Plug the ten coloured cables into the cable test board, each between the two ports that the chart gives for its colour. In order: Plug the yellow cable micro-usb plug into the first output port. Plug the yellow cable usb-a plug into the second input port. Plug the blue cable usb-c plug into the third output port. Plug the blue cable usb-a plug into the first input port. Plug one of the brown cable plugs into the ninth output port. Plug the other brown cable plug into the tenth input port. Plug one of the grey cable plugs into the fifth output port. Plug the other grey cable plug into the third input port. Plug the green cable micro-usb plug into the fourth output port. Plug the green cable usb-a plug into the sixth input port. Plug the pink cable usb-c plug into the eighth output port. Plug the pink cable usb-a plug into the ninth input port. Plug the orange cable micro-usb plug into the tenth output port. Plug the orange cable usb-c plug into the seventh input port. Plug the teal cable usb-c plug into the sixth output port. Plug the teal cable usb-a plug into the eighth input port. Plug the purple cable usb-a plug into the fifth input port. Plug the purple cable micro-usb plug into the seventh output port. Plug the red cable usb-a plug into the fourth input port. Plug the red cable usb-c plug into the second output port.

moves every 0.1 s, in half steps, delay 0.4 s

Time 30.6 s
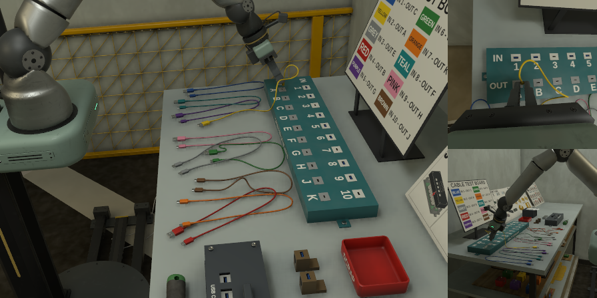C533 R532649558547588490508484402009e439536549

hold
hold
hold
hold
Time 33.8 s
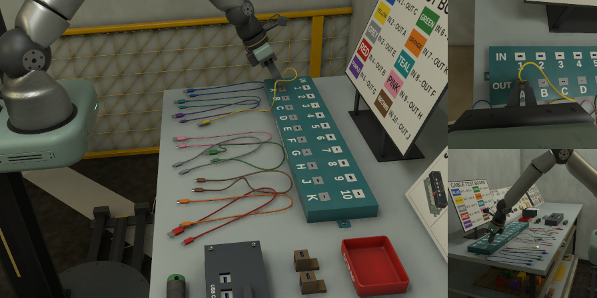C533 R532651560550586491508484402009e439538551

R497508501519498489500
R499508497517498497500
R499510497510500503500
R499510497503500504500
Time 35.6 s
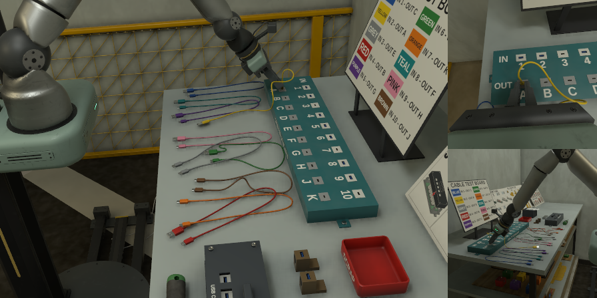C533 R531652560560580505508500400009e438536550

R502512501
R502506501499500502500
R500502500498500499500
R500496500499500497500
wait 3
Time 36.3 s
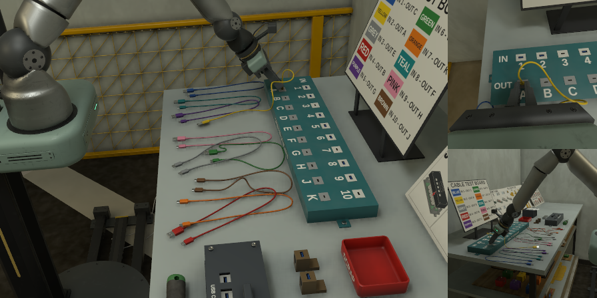C533 R531652560560580505508500400009e438536551

hold
hold
R500496500501500498513
R500498500
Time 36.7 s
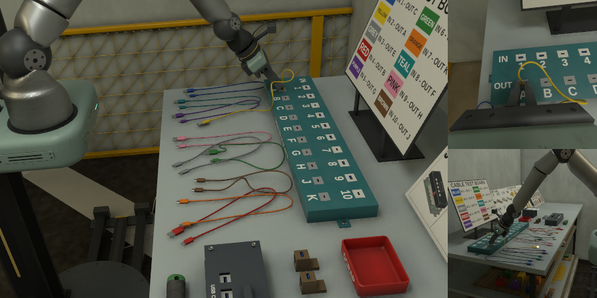C533 R531652560560580505508500400009e437536551

hold
hold
R496494498
R492484498
R487466498
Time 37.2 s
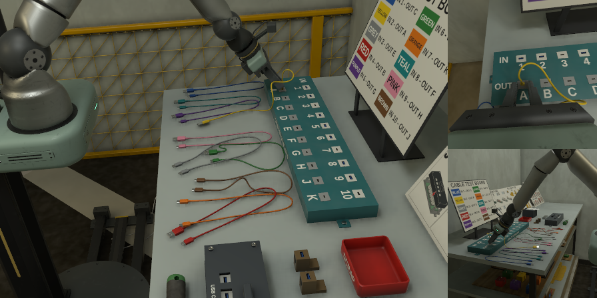C533 R531652560561579505508500400022e437536551

R485452499499500502500
R480442495499500511500
R478436489498500521500
R478434480497502538500e510454398
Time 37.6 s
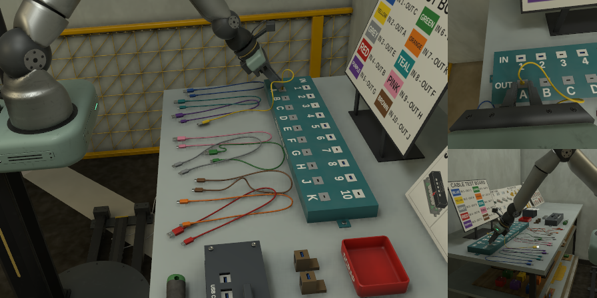C533 R530648559561579505508500400022e435533550

R475438479494500553500
R474452476494500566500
R471470472495500573500
R471492472498500577500
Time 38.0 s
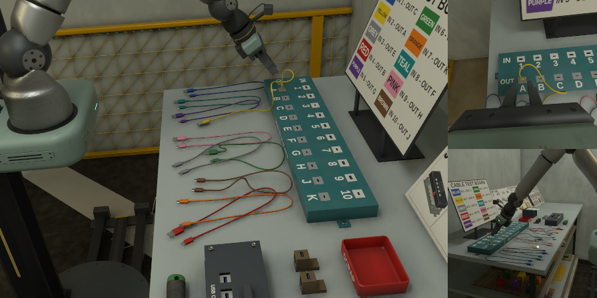C533 R525634557548588503507500400022e433523535

R471506472497500579500
R473512473495498573500
R477510475495498564500
R482506482497500547500
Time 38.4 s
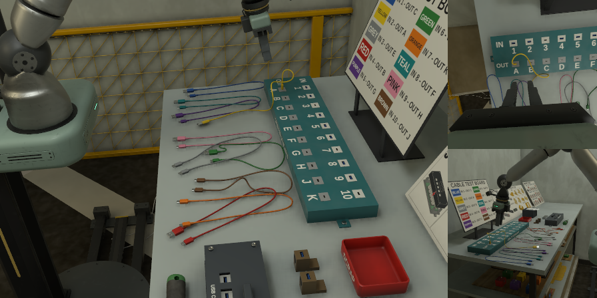C533 R520627552505600499508499400022e445528523

R488506488498502530500
R494504495498500517500
R498502499499500506500
hold
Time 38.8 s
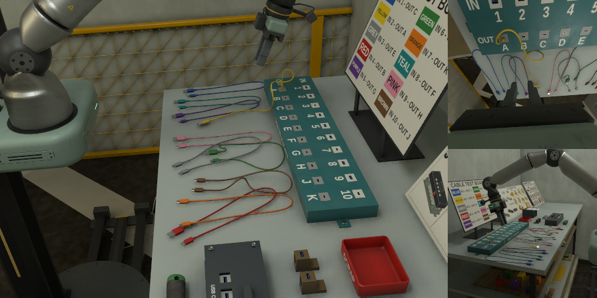C533 R514629546454588496509500400022e460546523

hold
R489510495499494502508
R477522489497486505500
R458538482493476510500
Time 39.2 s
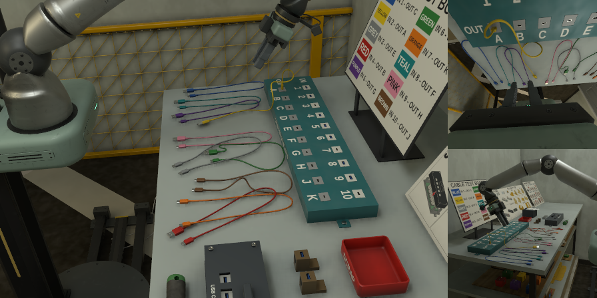C533 R513629546447585496508500400022e463549523

R441554475491468513500
R427564471490462520500
R420566468490458524500
R427562471492462525500
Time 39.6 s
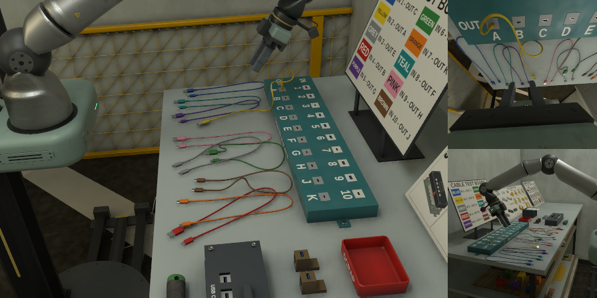C533 R508634543445582488518498402030e462549524

R437552474493468523500
R456536481496478518500
R472522489497486510500
R487512494498494504500
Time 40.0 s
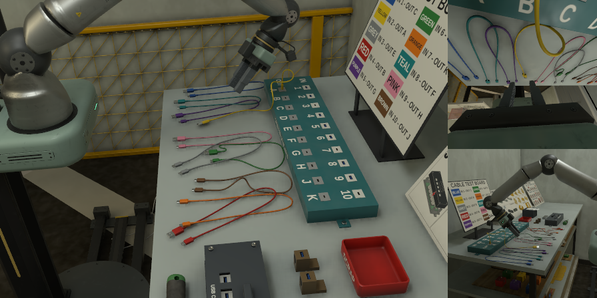C533 R494646537439573468544497410030e462551528

R497504501499498502500
hold
hold
hold
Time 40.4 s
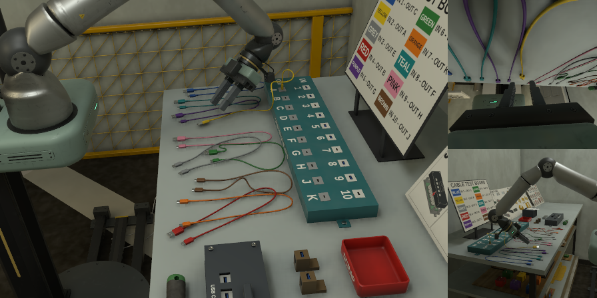C533 R485653533437565456557500418030e463553530

R492502494499504502500
R480506486497508505500
R472512480496512509500
R469518478495514511500
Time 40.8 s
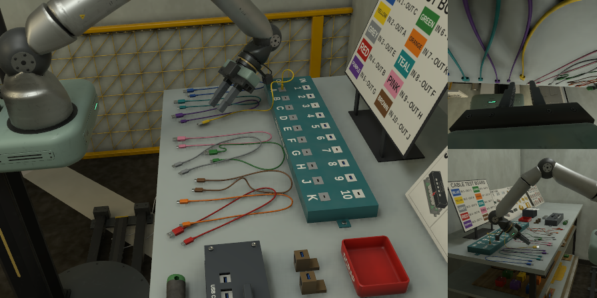C533 R485654534437564456557500418030e463554531

R476520481495510506500
R487520491498506504500
R495516497499502502500
R501510498
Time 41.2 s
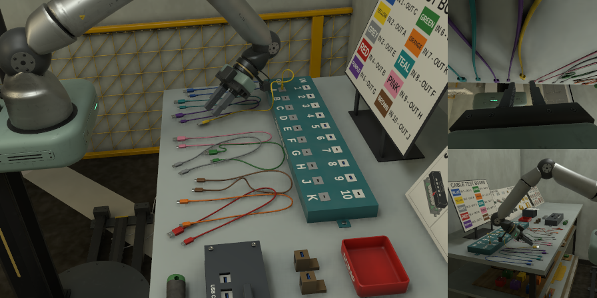C533 R479657529429558460550500413030e464555529

R500504500
hold
hold
hold
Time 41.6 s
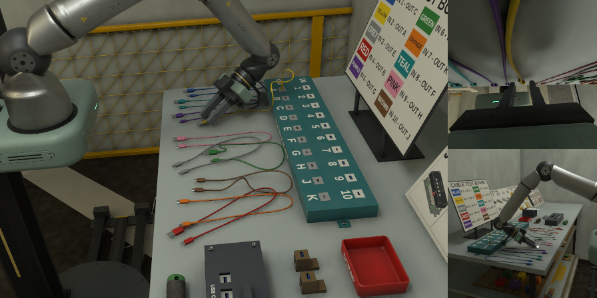C533 R478660528428557461548500412030e465558528

R500500500500500500497
R500500500500500500496
R500500500500500500497
hold
R500500500500500500497
hold
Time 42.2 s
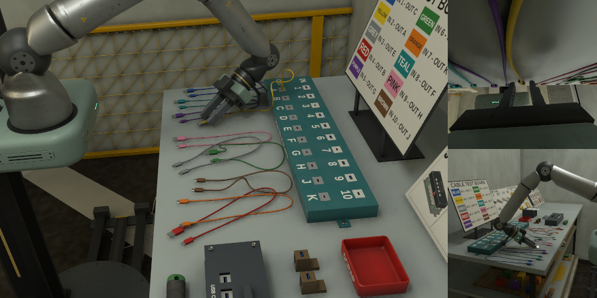C533 R478660528428557460548500412026e465558528

R500500500500500500497
hold
R500500500500500500497
hold
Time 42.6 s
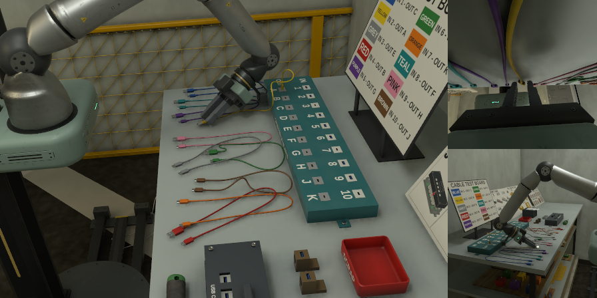C533 R478660528428557460548500412021e465558528

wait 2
R500502500
R500506500
R500512500
R500516500
R499512502
